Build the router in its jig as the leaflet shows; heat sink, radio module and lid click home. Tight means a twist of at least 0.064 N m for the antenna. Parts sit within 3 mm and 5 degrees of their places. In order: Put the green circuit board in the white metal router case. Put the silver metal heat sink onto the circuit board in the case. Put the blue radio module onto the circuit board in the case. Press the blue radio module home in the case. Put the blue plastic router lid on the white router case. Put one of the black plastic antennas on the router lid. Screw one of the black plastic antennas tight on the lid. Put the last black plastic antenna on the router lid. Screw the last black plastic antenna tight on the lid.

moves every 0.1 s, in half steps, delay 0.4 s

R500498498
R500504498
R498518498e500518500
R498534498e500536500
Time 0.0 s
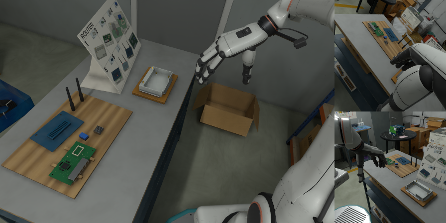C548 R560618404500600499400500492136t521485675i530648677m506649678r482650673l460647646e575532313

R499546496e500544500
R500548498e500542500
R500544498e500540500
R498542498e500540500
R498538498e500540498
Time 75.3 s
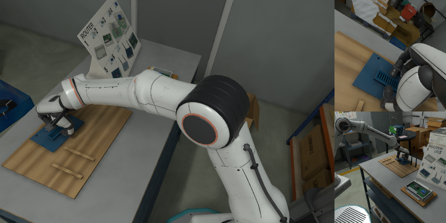C548 R416677382500600500412500547012t524542655i526588657m509562591r486559582l469559574e525567319

R514392499
R516390501
R524394507
R540408525500498498500
R555428542500496498500
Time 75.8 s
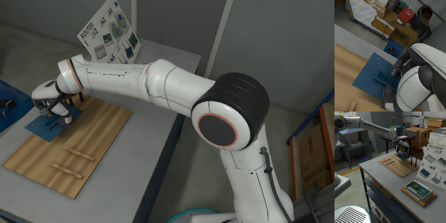C548 R418656383499600500412499547013t524542655i526588657m509564589r485560580l469559572e533561315

R571456557498496500500
R577480566498496500500
R582496573500496498500
R580498571500496498500
R582500571500496498500
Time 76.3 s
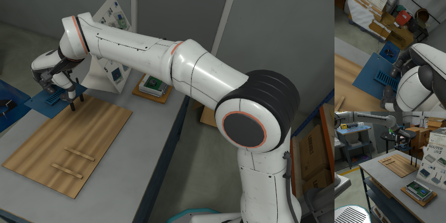C548 R428632389500600500411499546013t524542655i526588657m509564589r485560580l469559572e541557314

R582498571500496500500
R580498571500496500500
R580498573500496498500
R580498569500496498500
R581500569
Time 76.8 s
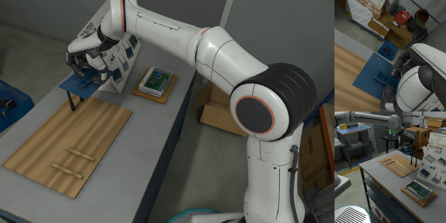C548 R449631409500600500409500542013t524542655i526588657m509564589r485560580l469559572e547557320

R580498569500496500500
R578498570
R580498571502496498500
R580498569
R580498569500496500500
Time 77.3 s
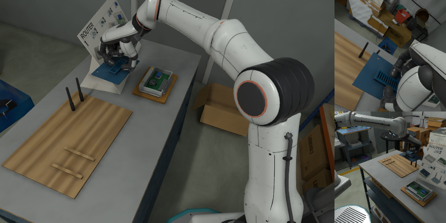C548 R471631429499600499408500539013t524542655i526588657m509564589r485560580l469559572e551561330

R577504568500496500500
R571524567
R561546561500498500500
R540574545
R520590529
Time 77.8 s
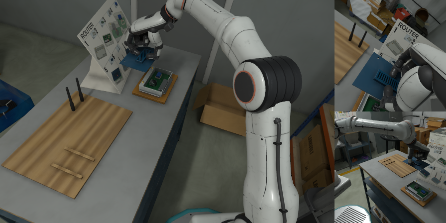C548 R493631448499600500406500535013t524542655i526588657m509564589r485560580l469559572e555570344

R506594517502500498500
R502582512
R499560506
R498538502
R500516500
